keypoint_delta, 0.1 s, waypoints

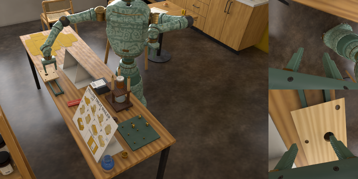R -681 1212 1650, 0 100 -1, -84 0 -55, 79. L 170 952 1530, 1 100 0, -59 0 81, 48. Base. Camera 1292, 3 65 76, 100 -4 0

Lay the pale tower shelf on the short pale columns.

R500525505 L500500498502500502501500501 B500500501
